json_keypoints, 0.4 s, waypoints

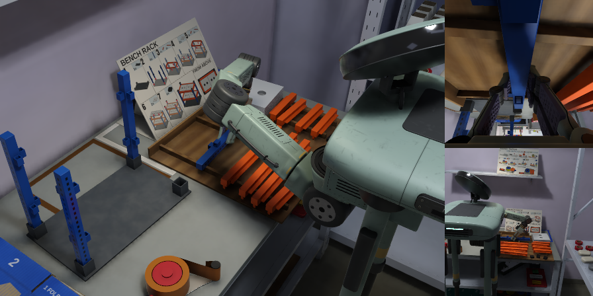R 687 -251 49, -3 54 -84, -100 -6 0, 24. Base. Camera 2 837 1043, 42 -65 -63, -83 -55 2
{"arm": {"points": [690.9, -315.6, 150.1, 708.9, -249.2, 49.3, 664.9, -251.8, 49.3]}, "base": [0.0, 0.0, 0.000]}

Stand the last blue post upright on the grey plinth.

{"arm": {"points": [690.6, -316.0, 196.2, 703.9, -249.9, 95.4, 669.6, -251.9, 95.5]}, "base": [-0.1, 0.0, 0.000]}
